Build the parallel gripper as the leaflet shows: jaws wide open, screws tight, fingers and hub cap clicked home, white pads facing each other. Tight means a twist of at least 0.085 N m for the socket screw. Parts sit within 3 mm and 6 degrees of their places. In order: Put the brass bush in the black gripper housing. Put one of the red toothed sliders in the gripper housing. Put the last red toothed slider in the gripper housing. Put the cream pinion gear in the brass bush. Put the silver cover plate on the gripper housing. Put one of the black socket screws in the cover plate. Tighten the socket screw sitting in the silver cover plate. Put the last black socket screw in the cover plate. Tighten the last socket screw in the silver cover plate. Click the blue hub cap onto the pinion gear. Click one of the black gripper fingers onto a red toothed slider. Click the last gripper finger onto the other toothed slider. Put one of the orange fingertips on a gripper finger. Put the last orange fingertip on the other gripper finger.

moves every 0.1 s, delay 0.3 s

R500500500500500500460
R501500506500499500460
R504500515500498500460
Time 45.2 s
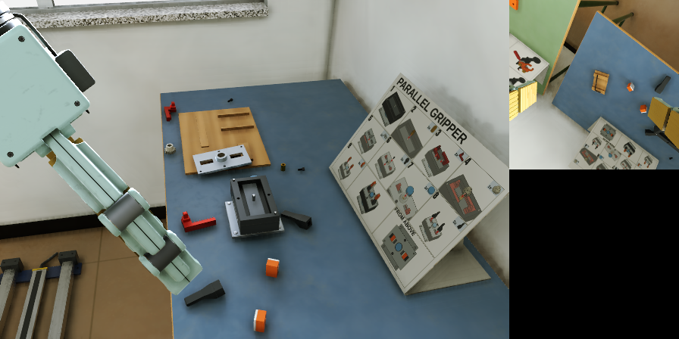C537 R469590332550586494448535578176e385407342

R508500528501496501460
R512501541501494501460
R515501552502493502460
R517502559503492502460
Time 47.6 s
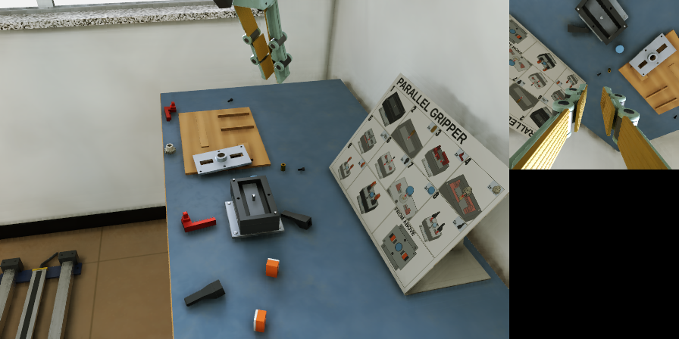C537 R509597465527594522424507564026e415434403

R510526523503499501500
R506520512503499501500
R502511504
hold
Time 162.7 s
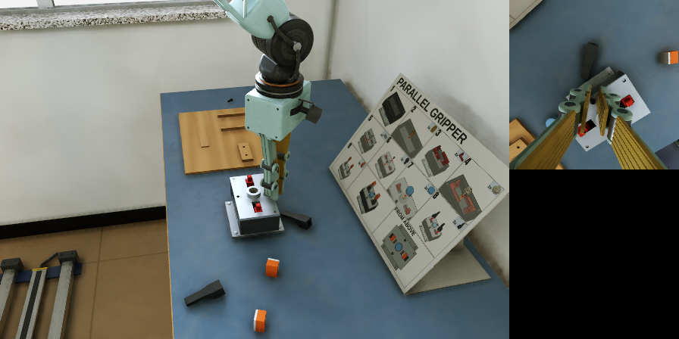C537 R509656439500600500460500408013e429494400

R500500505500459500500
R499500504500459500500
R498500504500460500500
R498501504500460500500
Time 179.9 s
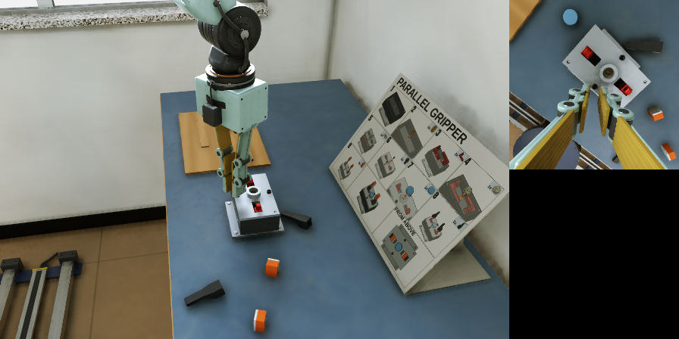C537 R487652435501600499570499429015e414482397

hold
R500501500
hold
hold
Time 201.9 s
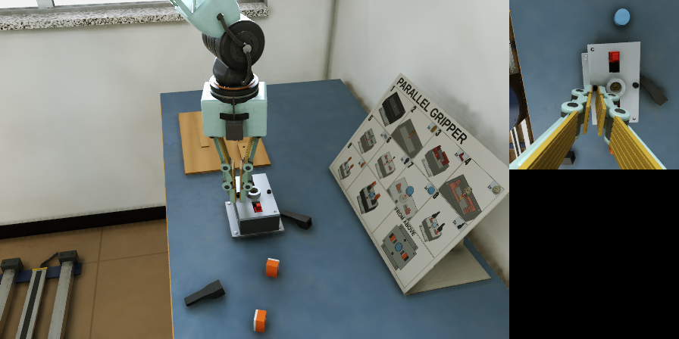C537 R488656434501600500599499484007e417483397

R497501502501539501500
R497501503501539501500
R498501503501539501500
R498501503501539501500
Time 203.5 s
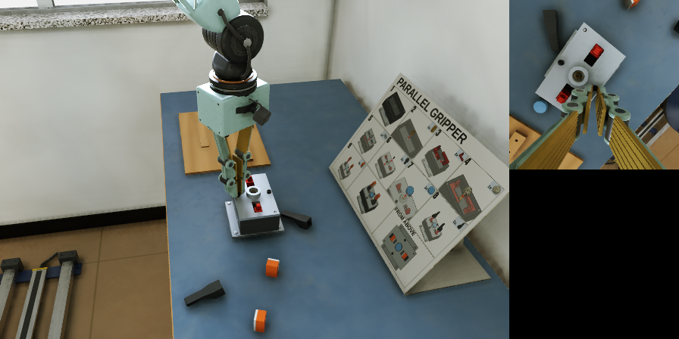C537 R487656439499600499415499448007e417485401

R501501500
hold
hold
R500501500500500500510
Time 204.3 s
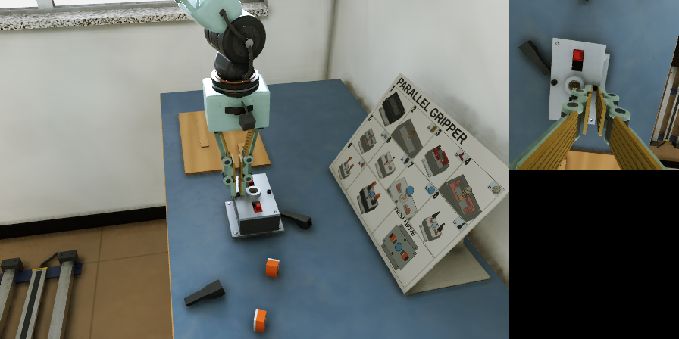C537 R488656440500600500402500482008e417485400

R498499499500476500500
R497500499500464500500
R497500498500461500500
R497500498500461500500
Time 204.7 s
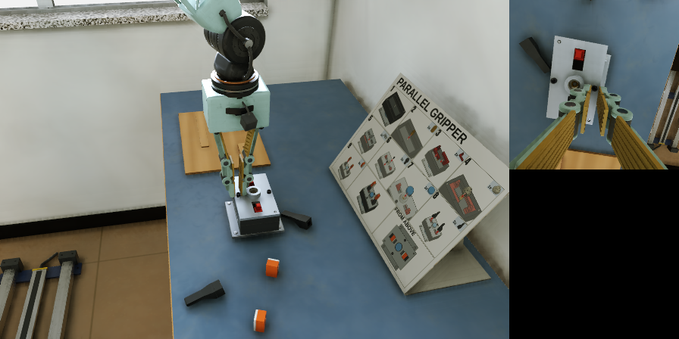C537 R488656440500600500404500472012e417485400

R497499497500461500500
R498500497500461500500
R499500496500461500500
R499500496500461500500
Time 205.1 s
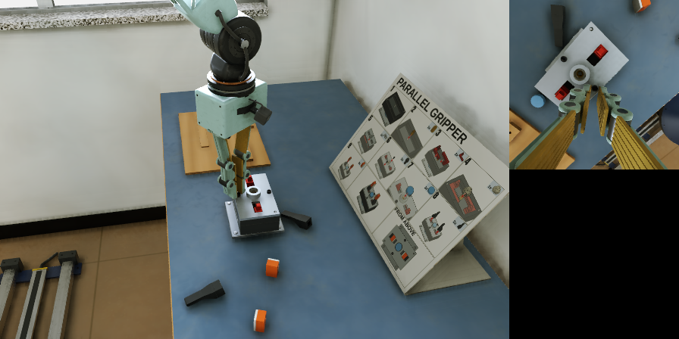C537 R486656439500600500443500418013e416484400

R499500496500462500500
R500500496499462500500
R501500496499461500500
R501500497500461500500
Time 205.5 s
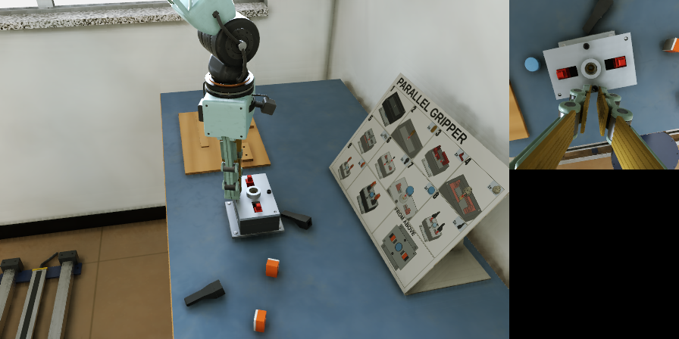C537 R486656437500600500500500400013e416483398

R502500496500461500500
R502500497500461500500
R503500497500462500500
R504500497500462500500
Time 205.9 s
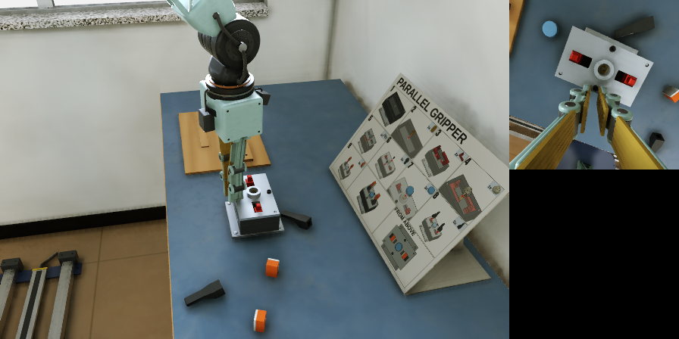C537 R486656435500600500557500418013e416483398

R504500498500461500500
R504500499500461500500
R504500499500461500500
R504501500500462499487
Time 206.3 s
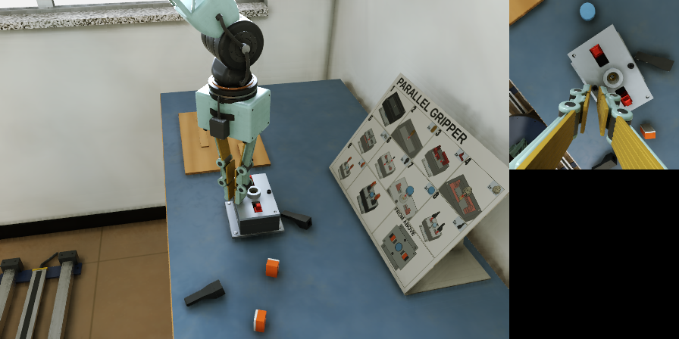C537 R488656434500600501594500465013e417484397

R503501501500473499500
hold
R500500500
hold
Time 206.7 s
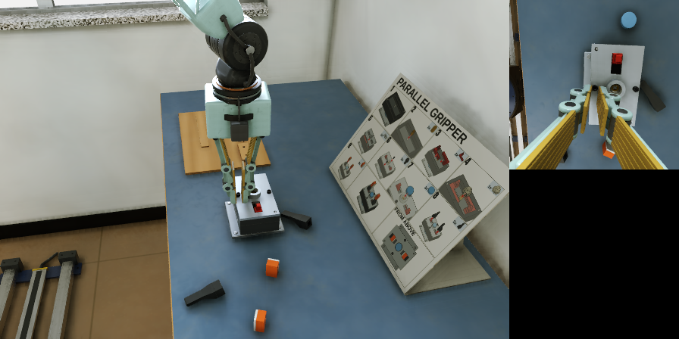C537 R489656434500600501598500517008e418484397

R499500500500512500500
R497500500500528500500
R496500500500537500500
R496500501500539501500
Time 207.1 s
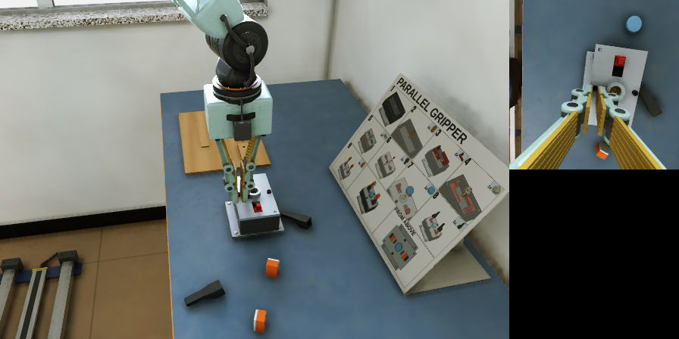C537 R489656434500600500599500511007e418484397

R496500501500539502500
R497500502501539501500
R497500502501539500500
R497500503501539501500
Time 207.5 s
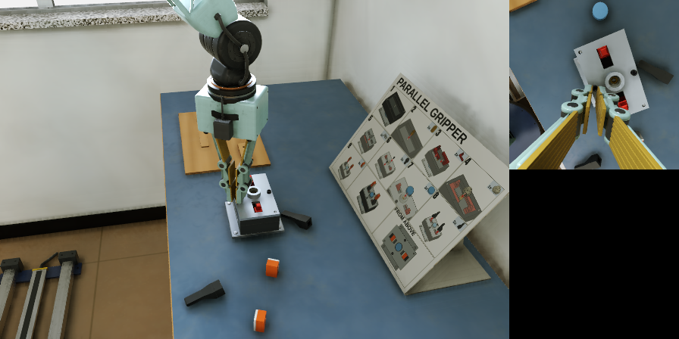C537 R487656434501600499589499454007e417484398

R498500503500538502500
R498500503501538501500
R499500504501539499500
R499500504501539500500
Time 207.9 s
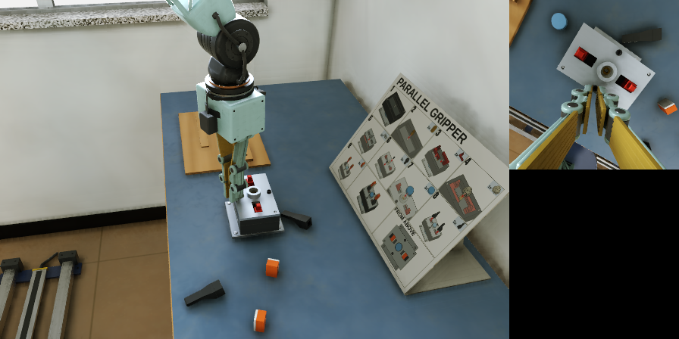C537 R486656436500600499546499411007e416484398

R500500504501539501500
R501500504501539500500
R501500503501539499500
R502500503501538499500
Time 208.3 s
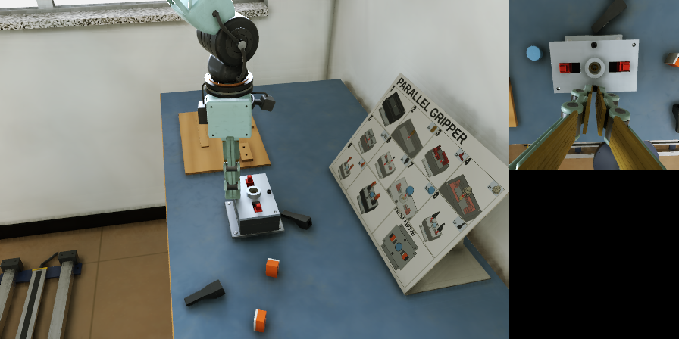C537 R486656437500600499487499401007e416484399

R502500503501538500500
R503500503501539500500
R503500502501539500500
R503500502501539499500
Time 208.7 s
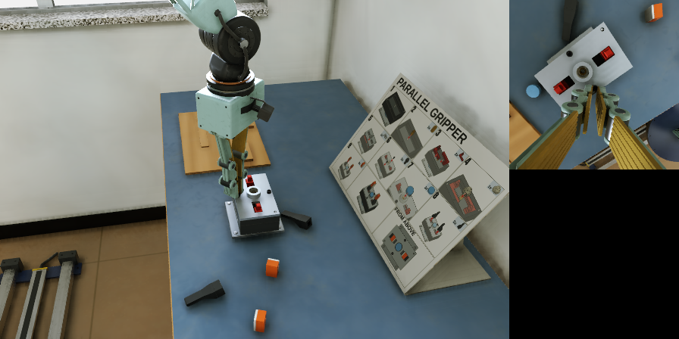C537 R486656439500600499433499425007e416485400

R503500501500536499510
R502500501500522499505
hold
hold
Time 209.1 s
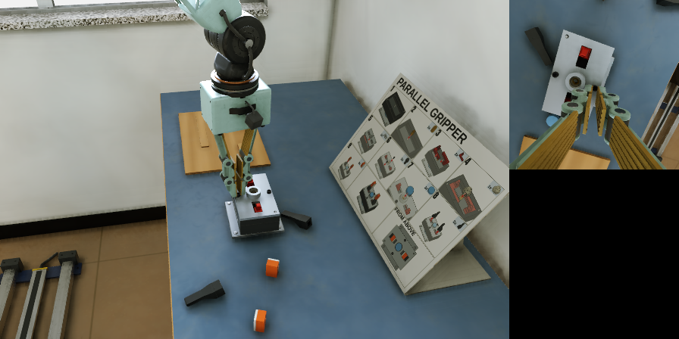C537 R488656440500600500405499469007e417485400

hold
hold
R500500500500497500500
R499500499500483500500
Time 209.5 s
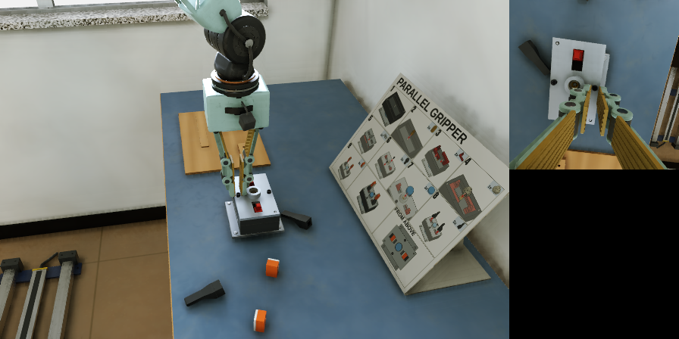C537 R488656440500600500402500482012e417485400

R497500499500468500500
R497500498500462500500
R497500498500461500500
R497500497500461500500
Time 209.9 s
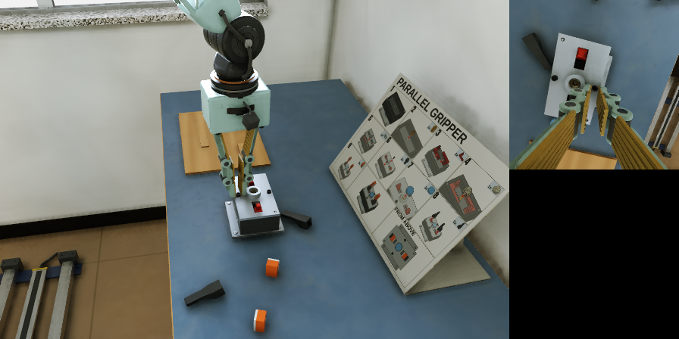C537 R487656439500600500410500457012e417485400

R497500497500461500500
R498501497500461500500
R499501496500461500500
R499500496500461500500
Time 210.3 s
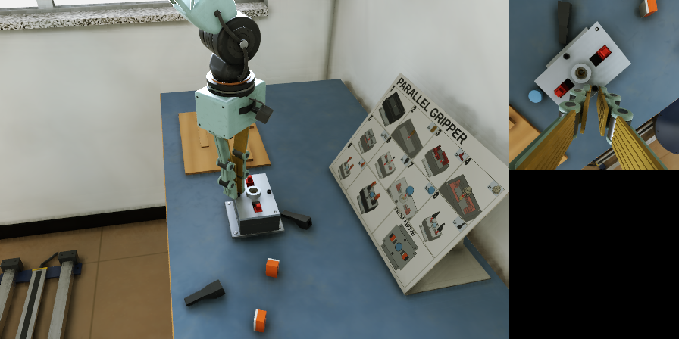C537 R486656438500600500450500413013e416484400

R500499496499462500500
R500499496499462500500
R501500496500461500500
R502500496500461500500
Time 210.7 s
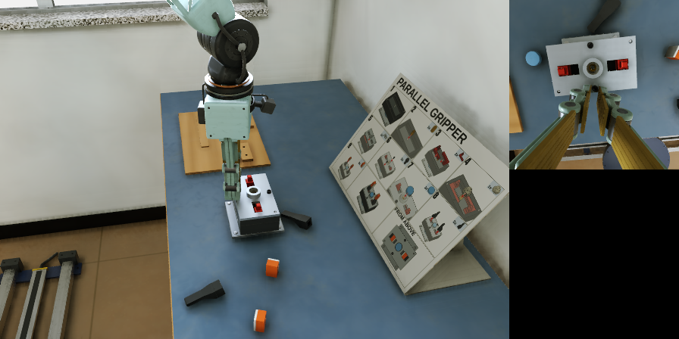C537 R486656436501600500509500400013e416483399

R503500497500462500500
R503500497500461500500
R503500497499461500500
R503500498499462500500
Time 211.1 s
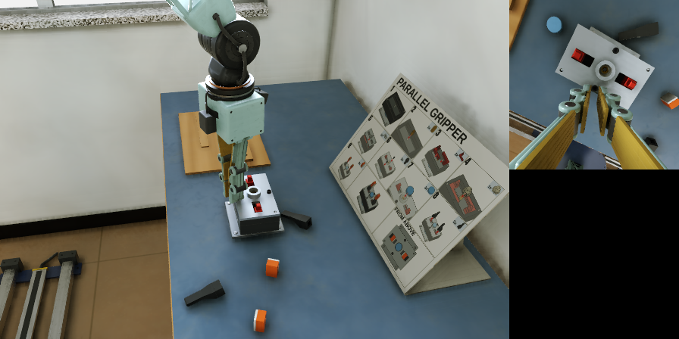C537 R486656435500600500564500423013e416483397

R504500499500462500500
R504500499500461500500
R504500499500461500500
R503501500500468500487
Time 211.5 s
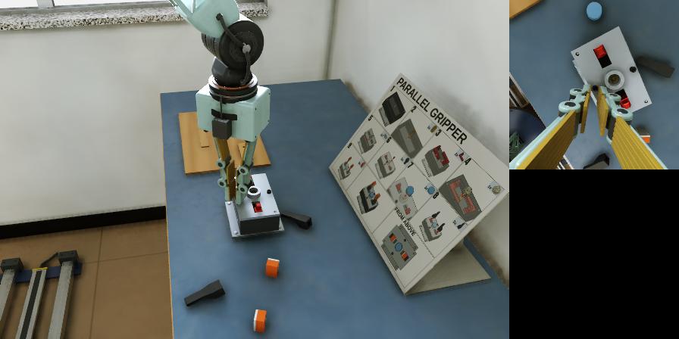C537 R488656434500600500596500473013e417484397

R502501501500483500500
hold
hold
hold
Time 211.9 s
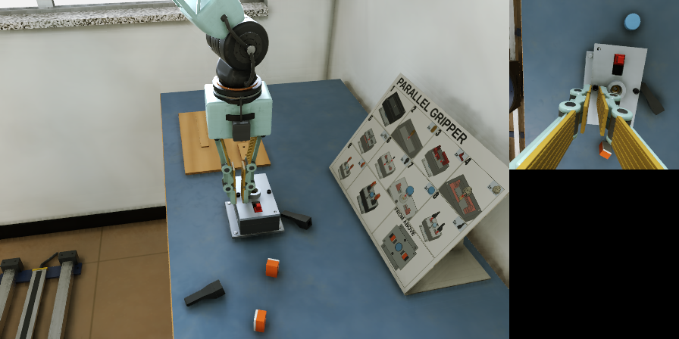C537 R489656434500600500598500519008e418485397

hold
hold
R500500500
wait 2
R498500500500517500500
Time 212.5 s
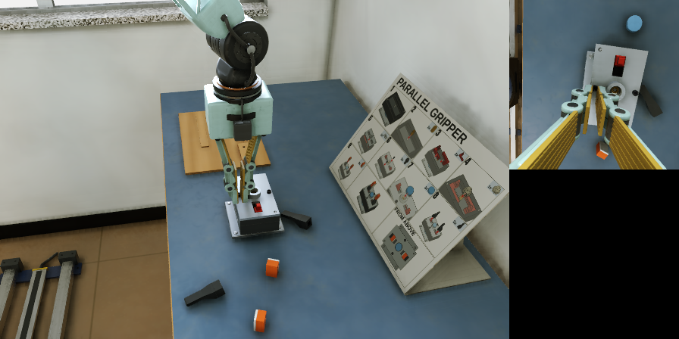C537 R489656434500600500598500518007e418485397

R496500500500533500500
R496500501500538500500
R496500501501539501500
R497500502501539501500
R497500502501538501500
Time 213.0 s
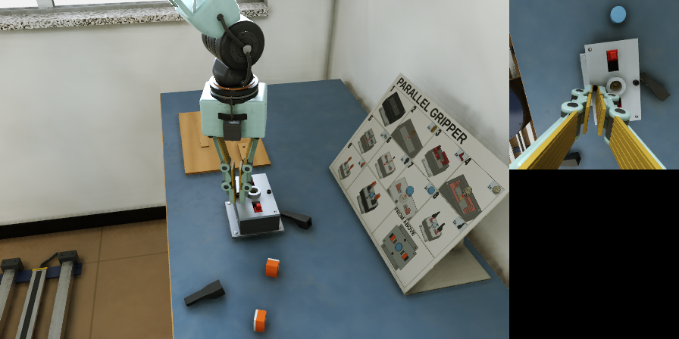C537 R488656434501600500599499485007e417484397

R497500503500538501500
R498500503501539501500
R498500503501539501500
R499500504501539500500
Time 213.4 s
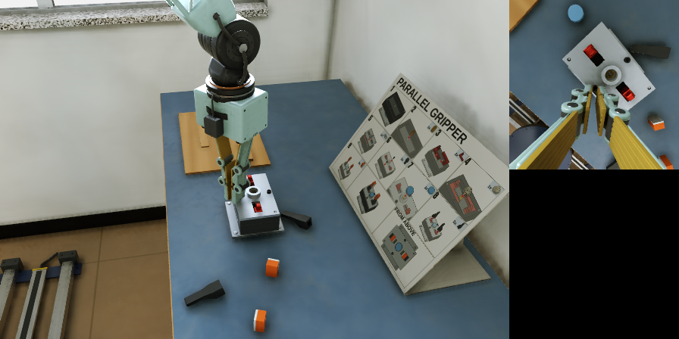C537 R486656435501600499568499426007e416483398

R499500504501539500500
R500500504501538500500
R501500504502538500500
R501500504501539500500
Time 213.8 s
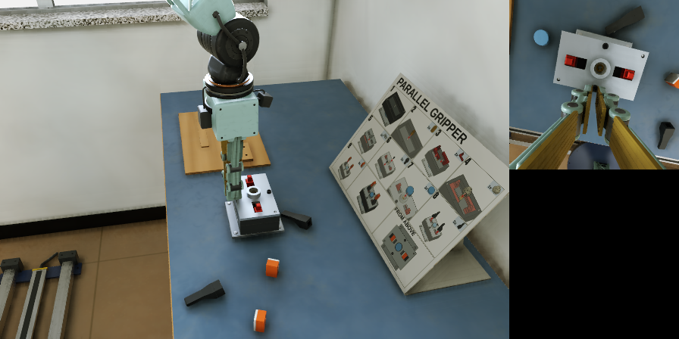C537 R486656437501600498513498401007e416484399

R502500503501539500500
R502500503501539499500
R503500503501539499500
R503500503501539499500
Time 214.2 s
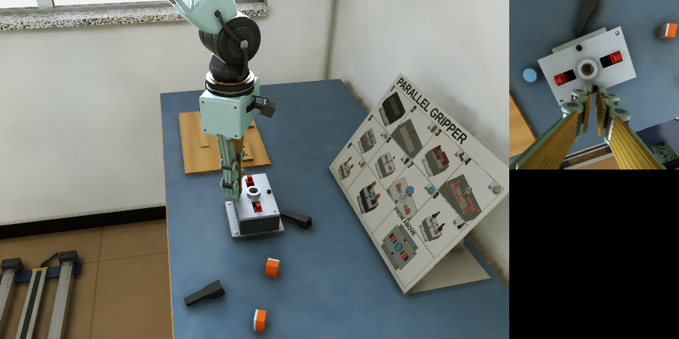C537 R486656438499600499454499411007e416485400

R503500502501539500500
R504500501501538499500
R503500501501532499510
R502500500500517499505
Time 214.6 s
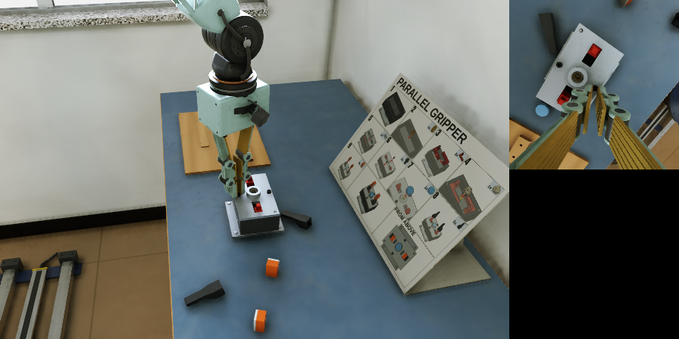C537 R487656440499600499412499453007e417485401

hold
hold
hold
hold
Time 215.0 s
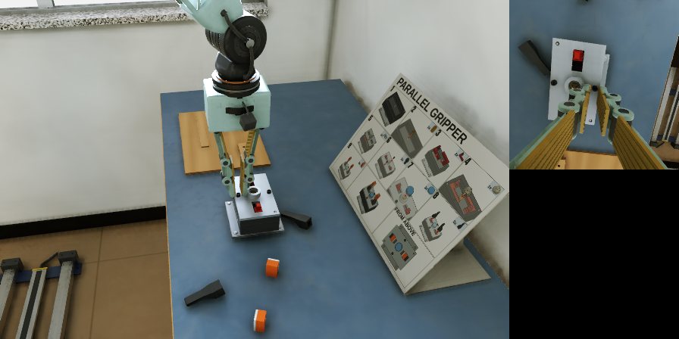C537 R488656440500600499402500482016e418485400

R499500500500494500500
R498500500500478500500
R497500499500465500500
R497500498500461500500
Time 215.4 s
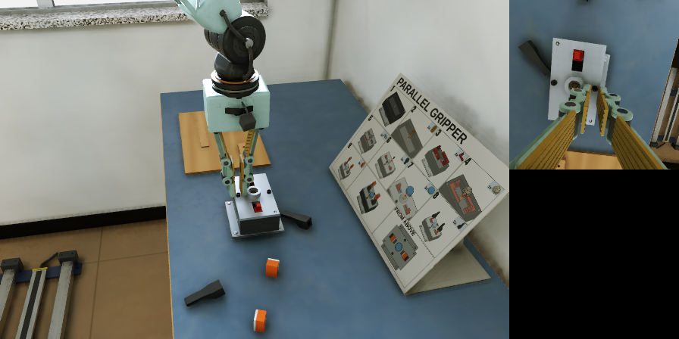C537 R488656440500600500402500478012e417485400

R497500498500461500500
R497500497500461500500
R498500496500461500500
R498500496500462500500
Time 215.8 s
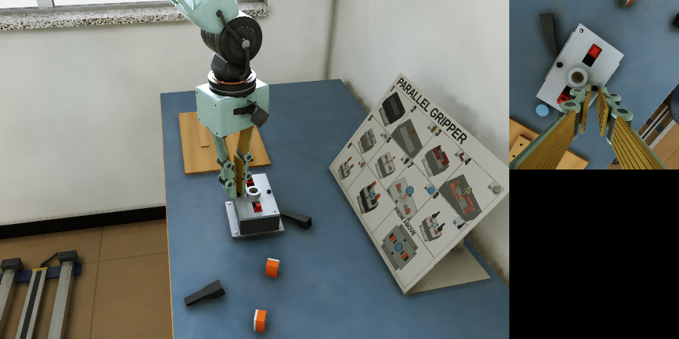C537 R487656439500600500430500429013e416484400

R499501496500462500500
R499500496500461500500
R500500496499461501500
R500499497499461500500
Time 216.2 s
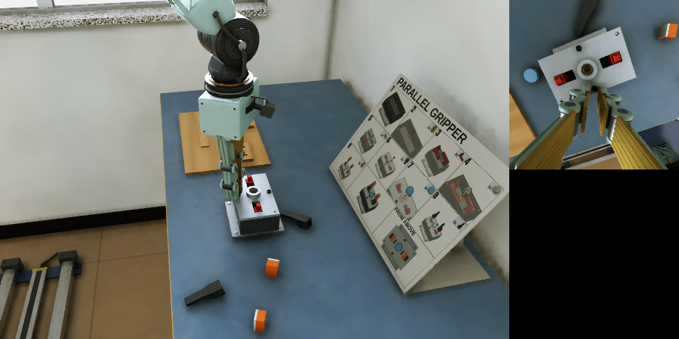C537 R486656437501600500483500401013e416484399

R502500497500461500500
R502500496500462500500
R503501497500462500500
R502500497500461500500
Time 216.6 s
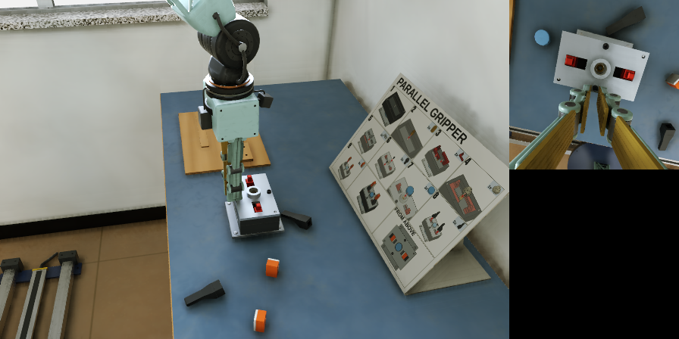C537 R486656436500600500543500410013e416483398

R503500497500461500500
R504500498500461500500
R504500499500461500500
R504500499500461500500
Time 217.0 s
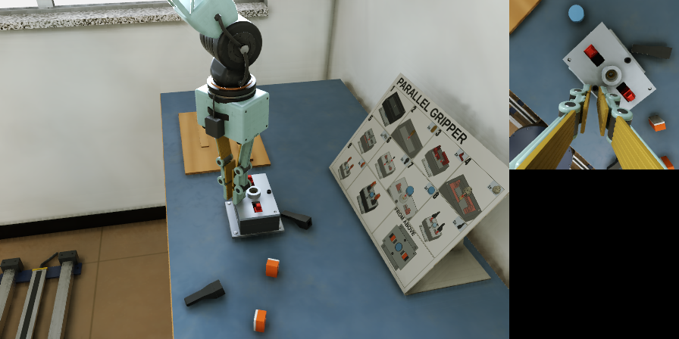C537 R487656434500600500587500450013e417484397

R504500499500462499487
R503500500500472499500
R501500501500488500500
hold
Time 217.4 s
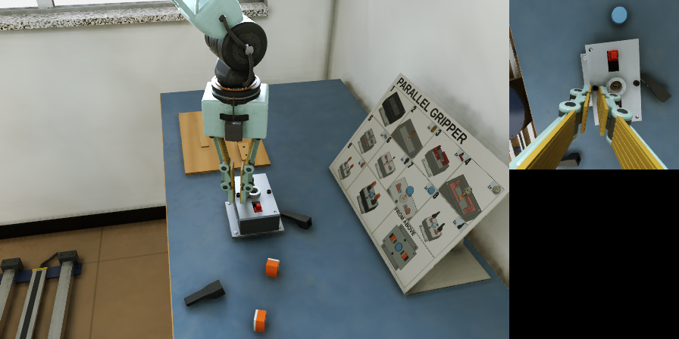C537 R489656434500600501600500508012e418484397

hold
R499501500500511500500
R497501500500527500500
R496501500500537500500
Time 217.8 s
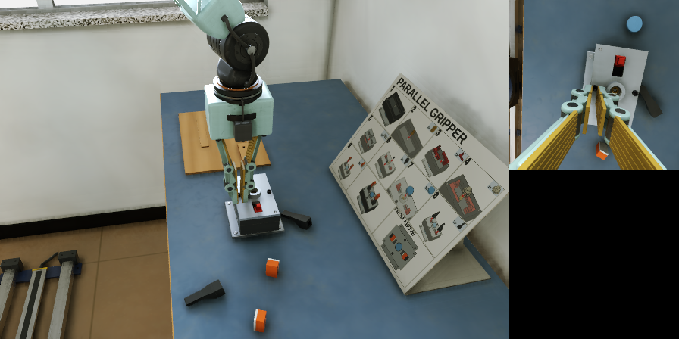C537 R489656434500600501598500519007e418484397

R496501501500539500500
R496500502500539501500
R497500502500539502500
R497501503501539502500
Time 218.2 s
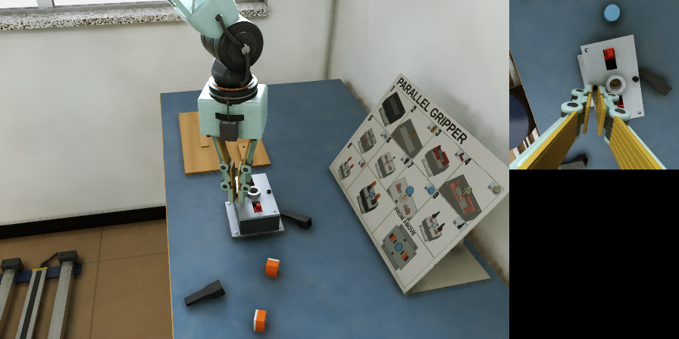C537 R488656434502600500595498469007e417483397

R498501503501539501500
R498501503501539500500
R498501503501538500500
R499501504501538500500
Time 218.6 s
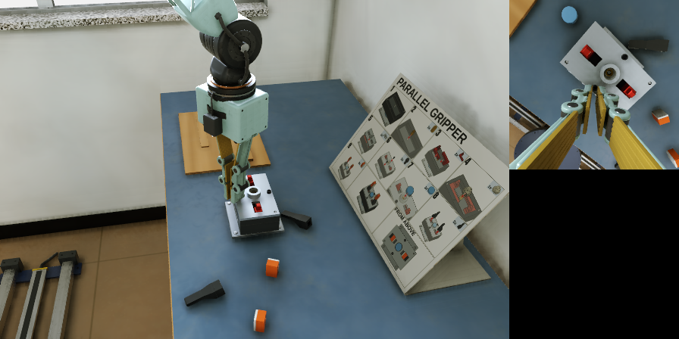C537 R486656435500600499560499420007e416484398

R500501504501539500500
R500500504501539501500
R501500504501539500500
R501501504501539500500
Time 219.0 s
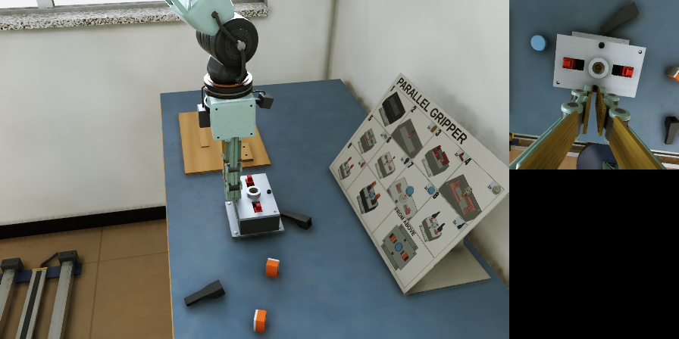C537 R486656437501600499504499400007e416484399

R502501503501538499500
R503501503501538500500
R503501502501539500500
R503501502501539499500
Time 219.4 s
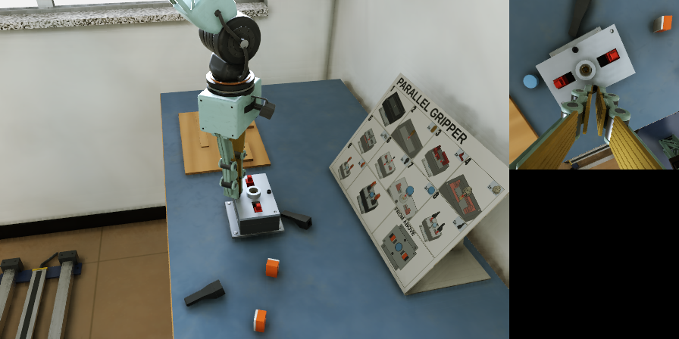C537 R486656439500600499446499416007e416484400

R503501502501539499500
R503501501500537499500
R502501500500523500500
R501501500501508499500
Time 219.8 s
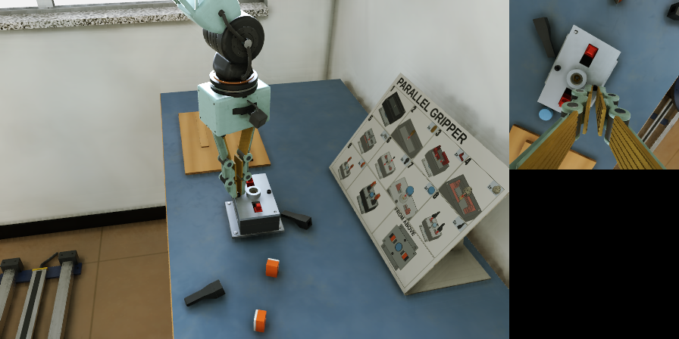C537 R487656440500600500408500462007e417485401

hold
hold
R500501500499499500510
R500501500500499500505
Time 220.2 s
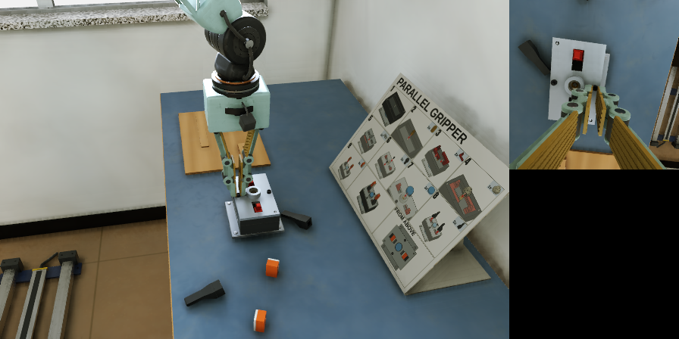C537 R488656440500600501402500482007e417485400

hold
hold
hold
hold
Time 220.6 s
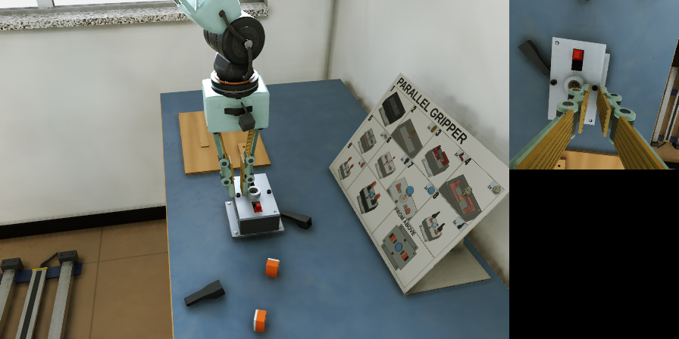C537 R488656440500600500402500482013e417485400

R500499500500492500500
R498499499500476500500
R497500499500465500500
R497500498500461500500
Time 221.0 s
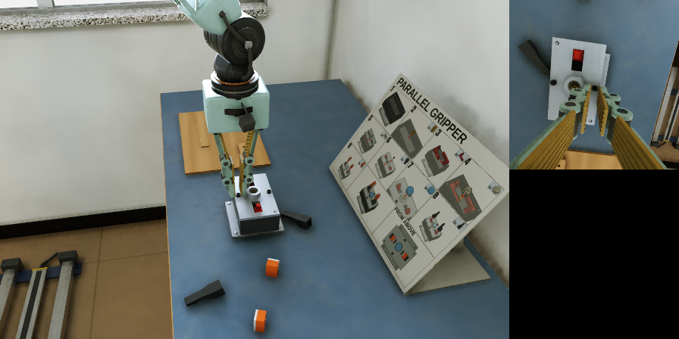C537 R488656440500600500403500477012e417485400

R497500498499461500500
R497500497500461500500
R498500497500461500500
R498500496500461500500
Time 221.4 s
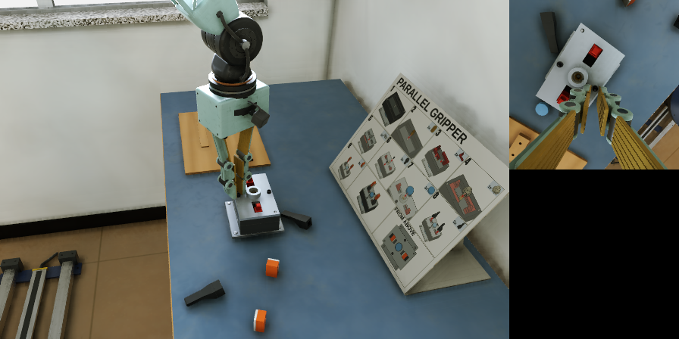C537 R487656439500600500431500428013e417485400

R498500496500461500500
R499500496500462500500
R500500496499462500500
R501500496499461500500
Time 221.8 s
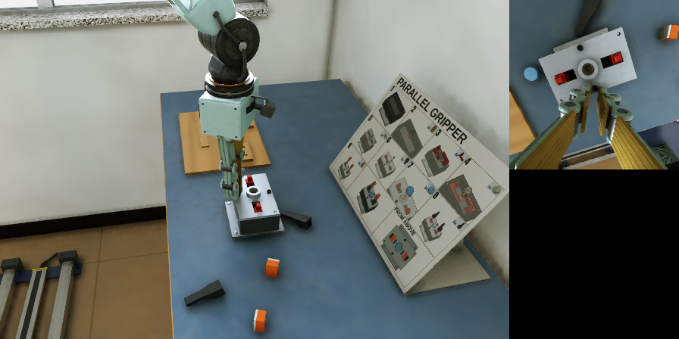C537 R486656437500600500485500401013e416484399

R502500496500461500500
R502500496500461500500
R502500497500462500500
R503500498500462500500
